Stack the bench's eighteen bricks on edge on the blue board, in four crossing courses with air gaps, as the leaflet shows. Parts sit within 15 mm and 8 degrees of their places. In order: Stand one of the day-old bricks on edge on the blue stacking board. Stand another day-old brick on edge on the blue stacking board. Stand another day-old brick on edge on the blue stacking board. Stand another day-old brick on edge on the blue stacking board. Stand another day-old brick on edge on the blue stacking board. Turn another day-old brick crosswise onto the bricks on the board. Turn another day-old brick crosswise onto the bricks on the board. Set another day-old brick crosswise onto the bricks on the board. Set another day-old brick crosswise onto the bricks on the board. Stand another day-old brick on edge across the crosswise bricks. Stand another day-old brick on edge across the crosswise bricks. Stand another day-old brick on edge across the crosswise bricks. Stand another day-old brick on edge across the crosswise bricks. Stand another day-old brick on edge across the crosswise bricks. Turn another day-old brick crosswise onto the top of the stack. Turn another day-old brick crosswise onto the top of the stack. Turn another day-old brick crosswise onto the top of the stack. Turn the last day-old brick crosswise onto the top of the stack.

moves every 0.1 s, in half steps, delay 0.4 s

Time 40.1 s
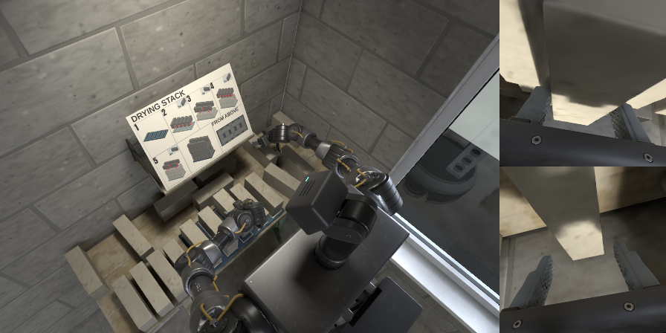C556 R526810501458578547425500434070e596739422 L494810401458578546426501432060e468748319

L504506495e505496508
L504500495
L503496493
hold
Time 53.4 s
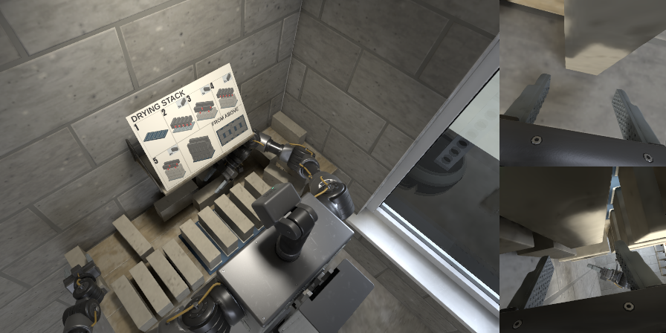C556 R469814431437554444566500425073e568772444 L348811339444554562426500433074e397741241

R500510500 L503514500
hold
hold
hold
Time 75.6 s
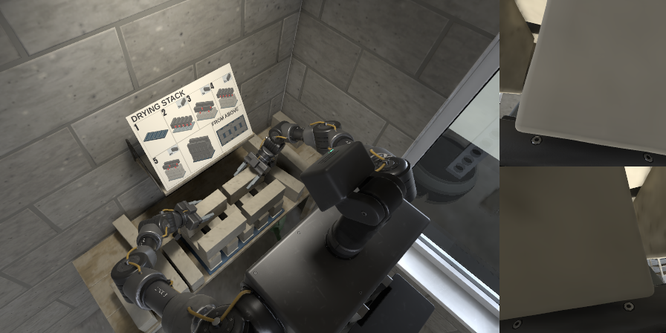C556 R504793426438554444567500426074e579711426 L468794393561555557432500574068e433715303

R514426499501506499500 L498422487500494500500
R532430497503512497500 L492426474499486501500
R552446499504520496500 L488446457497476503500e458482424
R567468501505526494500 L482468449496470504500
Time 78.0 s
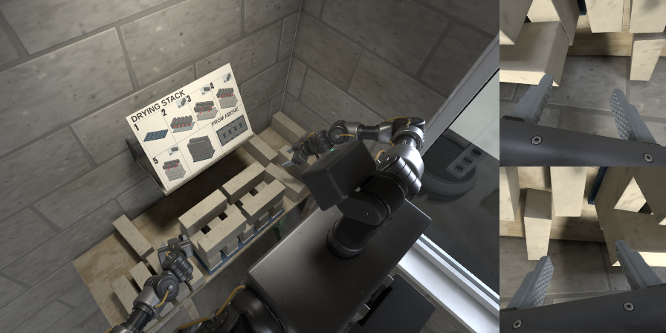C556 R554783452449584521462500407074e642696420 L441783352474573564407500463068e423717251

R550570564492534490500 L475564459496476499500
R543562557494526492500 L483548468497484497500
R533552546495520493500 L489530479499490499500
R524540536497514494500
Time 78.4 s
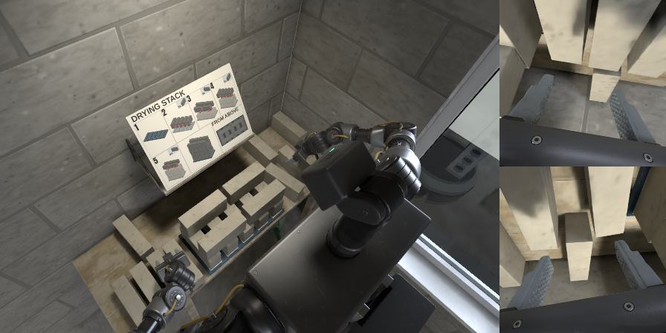C556 R562794463462588527443501418074e638702420 L434798343462576553418500442068e429724249

R515526522499508499500 L500504497
R506510508500504500500
hold
hold
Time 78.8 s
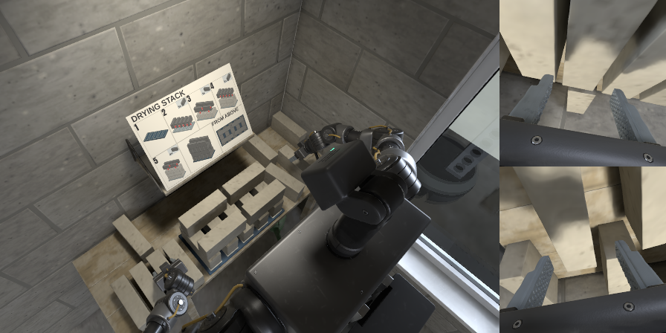C556 R572808475473592529427500432074e630709420 L430809336457577546427500432068e434727248

hold
L499502504499500499495e493496507
Re497494506 L496506507500500497500
L495512506
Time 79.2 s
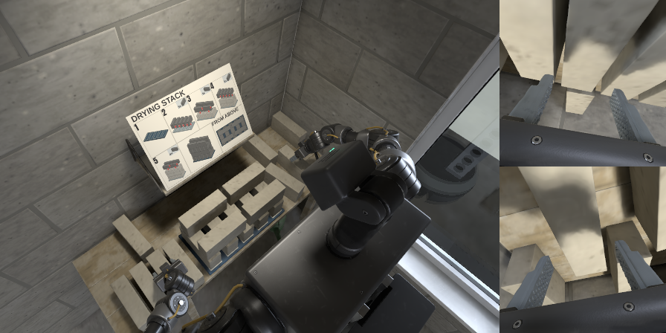C556 R573810477474592530425500434074e627711420 L430809336456577546427500432068e434728248

L497518503
L500520500
L500518500
L501514499
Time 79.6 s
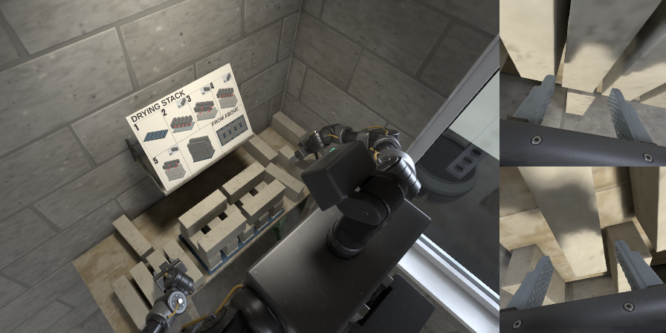C556 R573810477474592530425501434074e627710420 L430810337457578546427500432063e433727249

L500508500
hold
hold
hold
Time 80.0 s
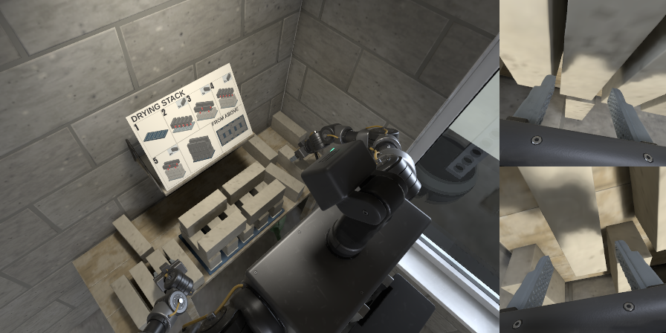C556 R573810477474592530425501434074e627710420 L429814337457578546427500432063e435729250

R500508503 L501512499
R499520504 L501526499
R499538504 L501534499
R497550503 L500532500
R497556503 L500538500
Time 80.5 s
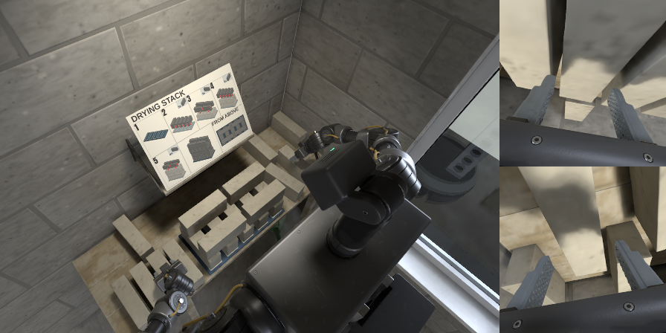C556 R573810477474592530425501434074e627710420 L429815337457578546427500432063e435729251

R496554504499500499500 L500540500493502502500
R496542504 L500540500
R496528504
R497514503
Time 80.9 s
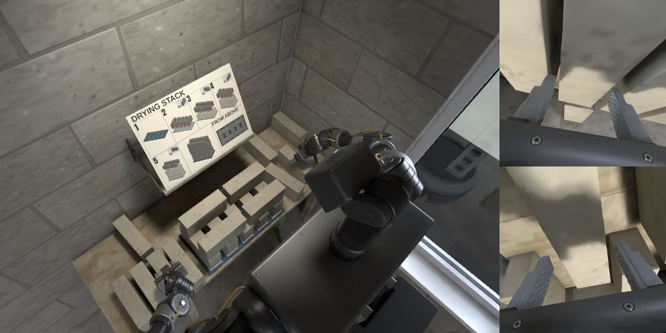C556 R573818478474592530425500434074e621714419 L430817337457576549427503432063e437730251

hold
hold
R495502506 L500540500
hold
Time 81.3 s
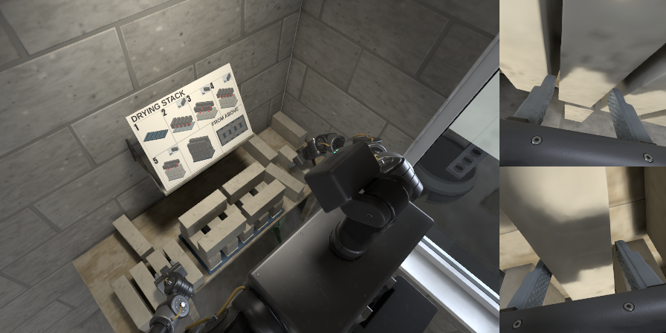C556 R573825478474592529425500433074e614719418 L429817337458576550427505432063e437730250

L500532500487500502500
L499518501493500502500
L500500503
L500476503490502505500e483488504
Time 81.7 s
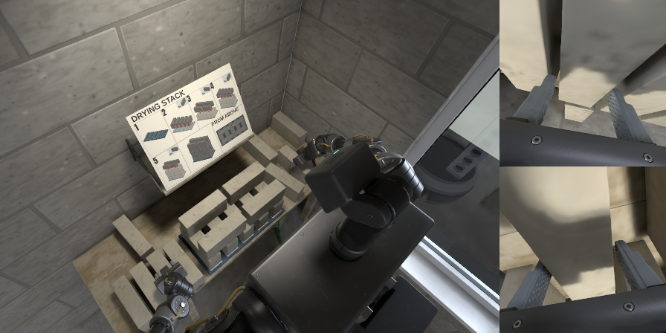C556 R573825477474592529425500434074e614719418 L429817337458575551427505432063e437731250

L500460503489502503500
L500456500492500503500
L500470497494500503500
hold
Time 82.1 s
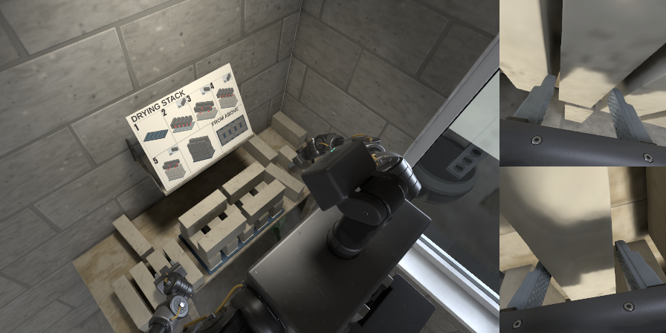C556 R573826478475592529425500434074e614719418 L430817337459576550427505432063e437730249

L497498500499500501500
hold
hold
L501510499
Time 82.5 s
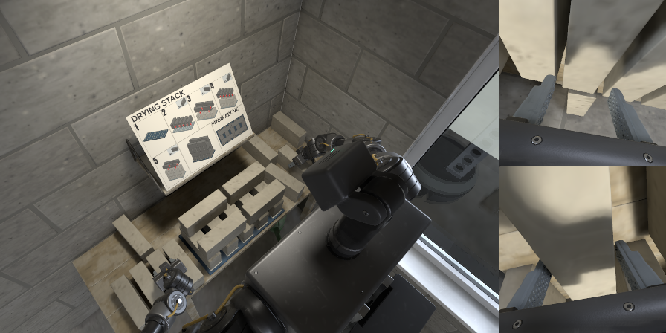C556 R573825478474592529425500434074e614719418 L430810337458578547426501432063e433727249

L503518500500498500500
L503522500
L501520501
L499516499
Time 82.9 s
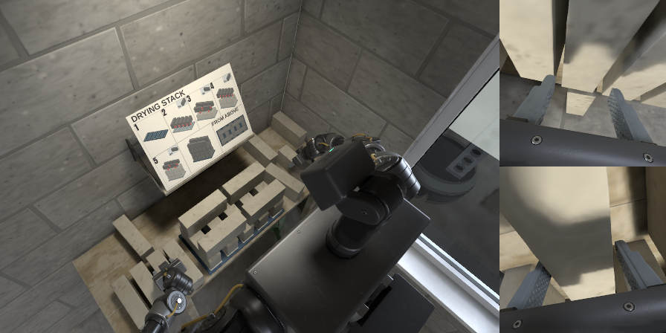C556 R573825478475592529425500434074e614719418 L429810337457578546426500432063e433727249

L499510499
L500504500
hold
hold
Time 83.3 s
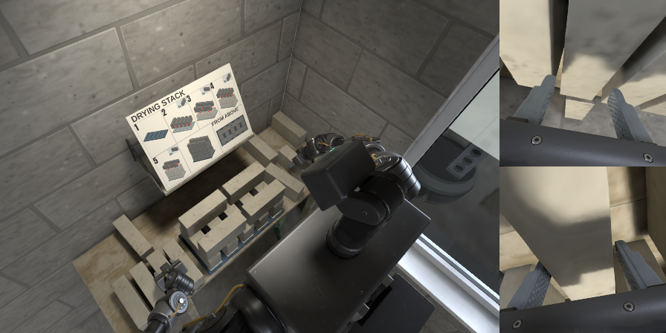C556 R573825478475592529425500434074e614719418 L430813337457578546427500432063e435729250

hold
L500514500
L499526499500502500500
L499532499
L499532499
L499538499
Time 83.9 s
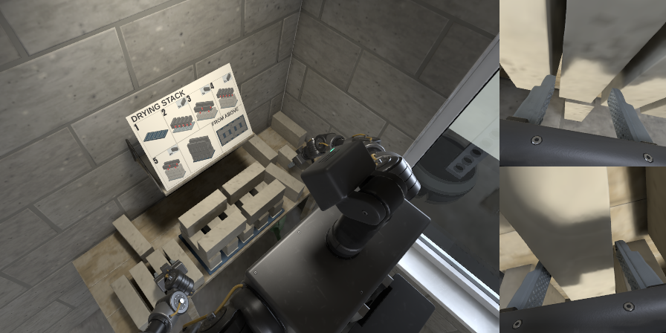C556 R573825478475592529425500434074e614719418 L429815337457578546427500432063e435730250

R494504503 L499542499
Le509510519
hold
R496502504
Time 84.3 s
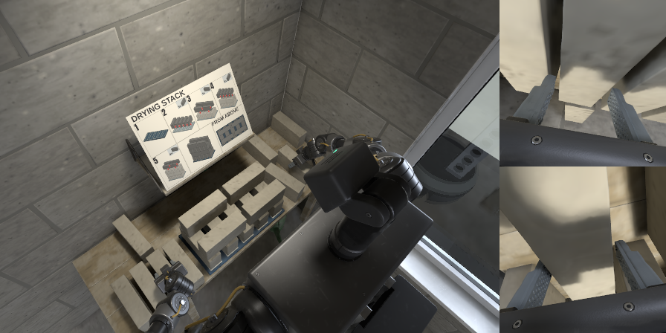C556 R573825478474592529425500434074e614719418 L429817337458577548427502432063e437731251

hold
L499540499486500504500
hold
hold
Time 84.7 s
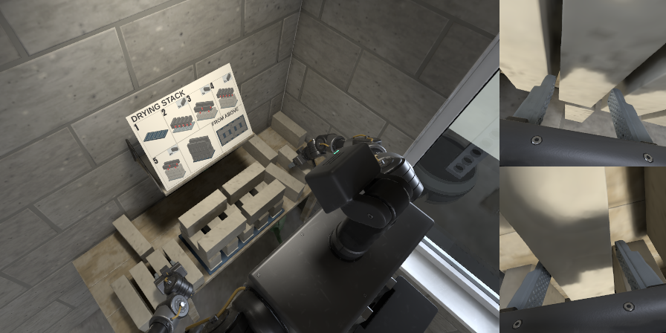C556 R573825478474592529425500433074e613719418 L429817337459576551427505432063e436730250

L500526500490500502500
L499510501493500502500
L499488501
L499468501490500505500
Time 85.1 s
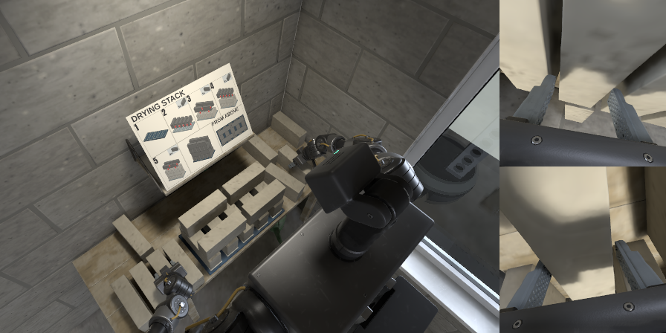C556 R573825478474592529425500434074e614719418 L429817337459576551427506432063e436730250

L499456501490500505500
L500464497490500505500
L499480499
L499494499
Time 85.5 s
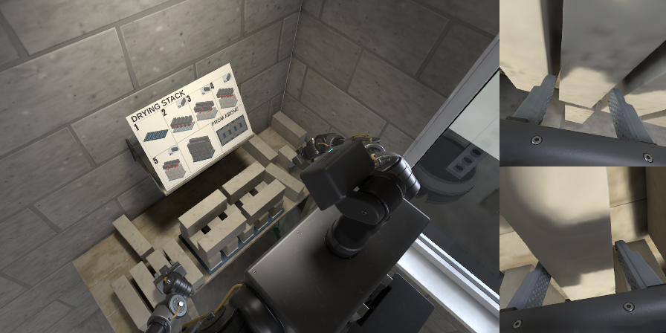C556 R573826478475592529425500434074e614719418 L429816338459577550427505432063e436730249

R497502500
hold
hold
hold
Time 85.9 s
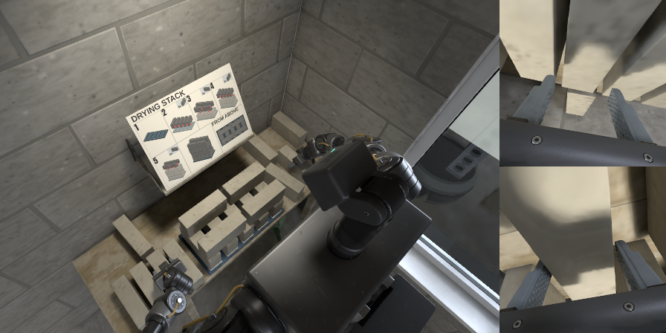C556 R573825478474592529425500434074e614719418 L429810337457578546427500432063e434728249

hold
L500502500
hold
hold
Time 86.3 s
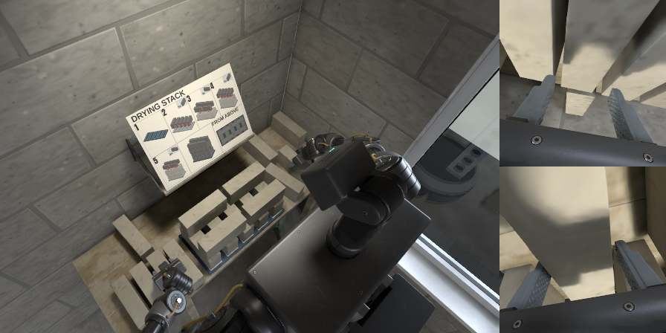C556 R573825478475592529425500434074e614719418 L429810337457578546427500432063e433728249

hold
L503508500e499500507
L503516500
L501520501
L503520500
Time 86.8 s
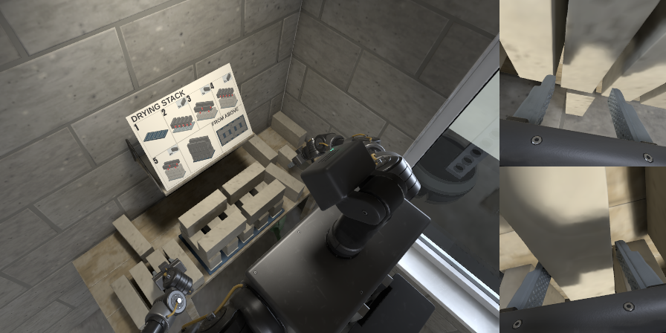C556 R573825478475592529425500434074e614719418 L429810337457578546427500432063e434728249

L501514499
L500510497
hold
hold
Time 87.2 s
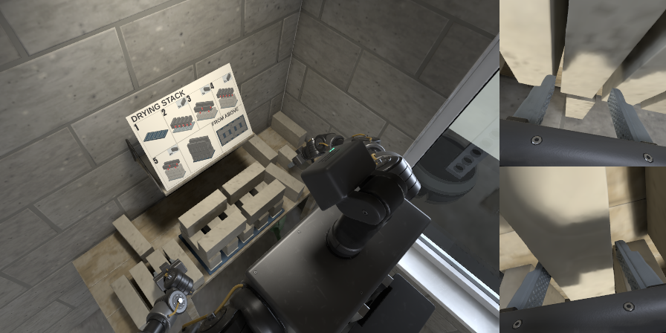C556 R573825478475592529425500434074e614719418 L429812337457578546427500432063e434728250

hold
hold
hold
L499498501
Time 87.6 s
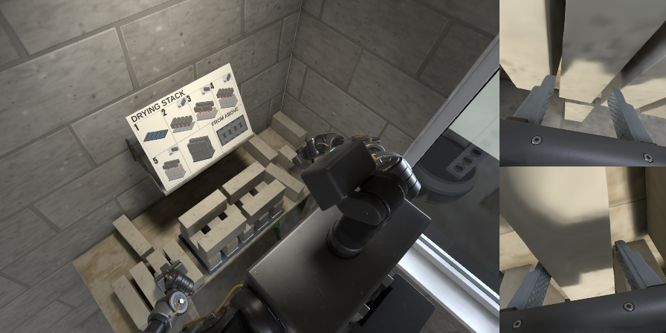C556 R573825478475592529425500434074e614719418 L430815337457578546427500432063e435729250

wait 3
L501514499
L501528499
L501534499
L499532499
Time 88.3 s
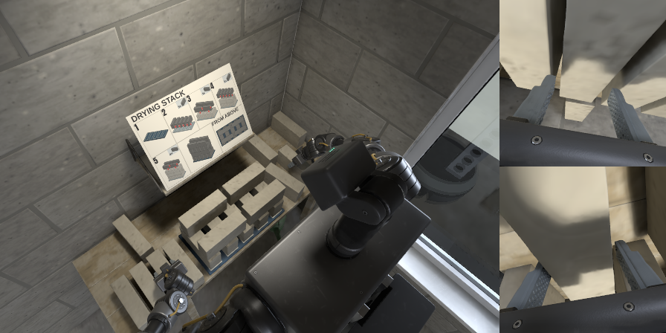C556 R573825478475592529425500434074e614719418 L429814337457578546427500432063e435729251

L499538499
L499542499
L499542499
hold
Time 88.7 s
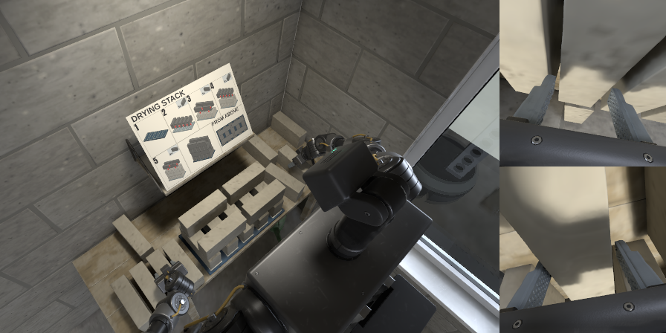C556 R573825478474592529425500434074e614719418 L430817337457577548427502432063e436730251

R497502503
R499502504 L500540500487502505500
R496502504 L499540499
hold
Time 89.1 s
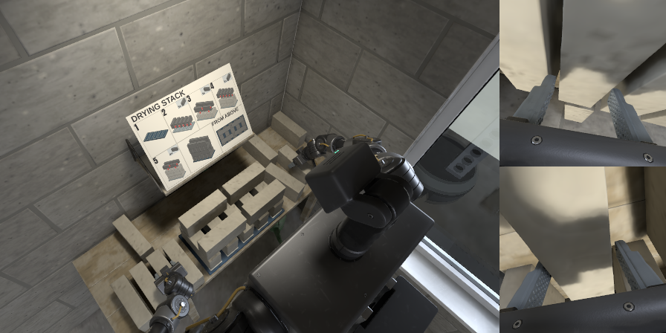C556 R573825477474592529425500433074e613719418 L430817337458576550427505432063e437731250

hold
L499526501490500502500
L499512501493500502500
L499490501e490492505
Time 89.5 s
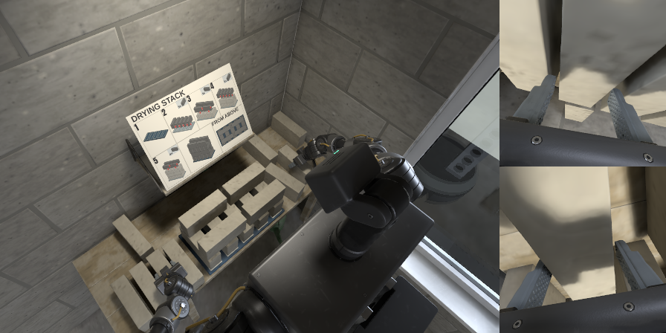C556 R573825478474592529425500434074e614719418 L430817337459575551427506432063e437731250

L499468501489502503500e480482504
L499456501490500505500e479480502
L500460500492500503500
L501480499494500503500
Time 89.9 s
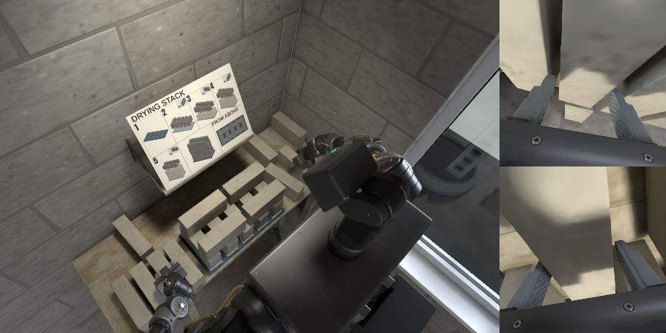C556 R573825478474592529425500434074e614719418 L430817337459575552427507432063e437731249

hold
hold
hold
hold
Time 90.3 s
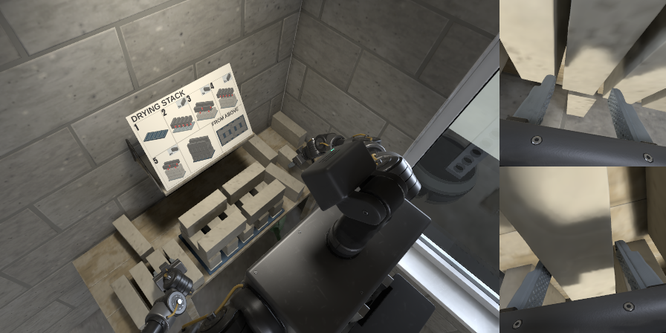C556 R573825478474592529425500434074e614719418 L430810337458578547426501432063e433727249

L492500490500500500506
L481500480
L466502466
L457502458500502500500
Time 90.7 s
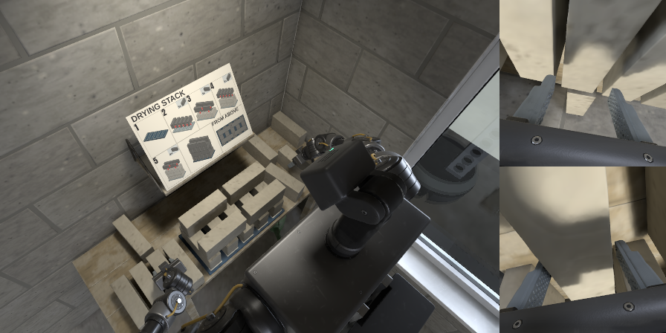C556 R573825478475592529425500434074e614719418 L429810337457578546427500432063e433727249

L452502454
L454500456500502500500
L463502464
R500502500 L470500473
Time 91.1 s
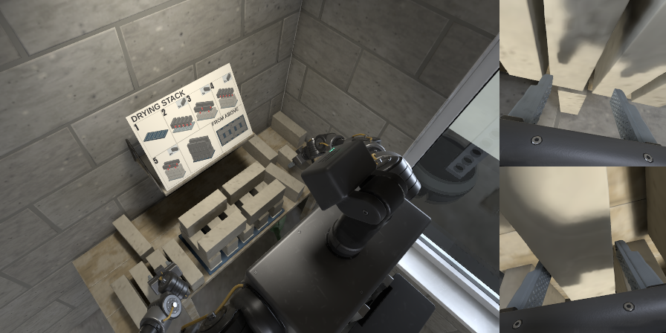C556 R573825478475592529425500434074e614719418 L425810333457578546426500432069e432725246

L485500487
Le493494502
hold
hold
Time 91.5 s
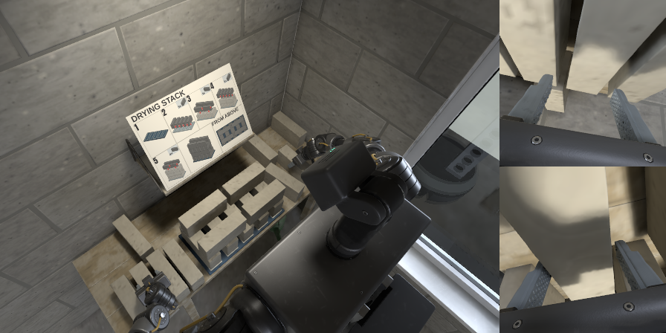C556 R573825478475592529425500434074e614719418 L417810325458578547426500433069e429721239

hold
hold
L501522501
L501544501500502500500
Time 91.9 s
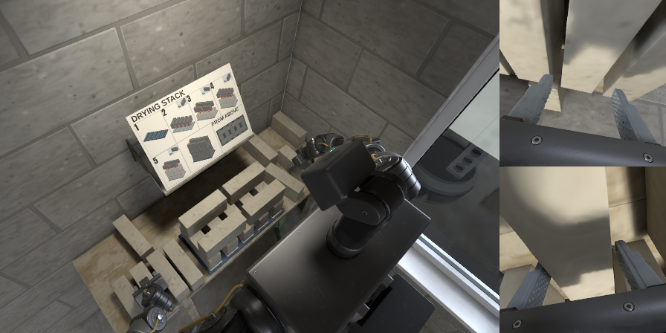C556 R573825478475592529425500434074e614719418 L415810324458578547426500433069e428719238

L501554501
L500546500
L500536500
L501524499
L500512497
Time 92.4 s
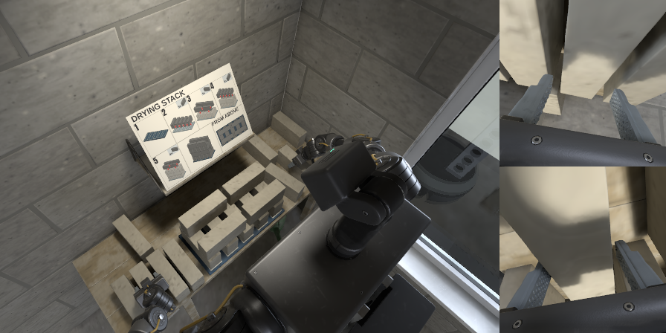C556 R573825478475592529425500434074e614719418 L415814324458578547425500434069e429721240

hold
hold
R499500501500500500460 L500504500497500500460
R500500500500500500460 L500502500497500500460
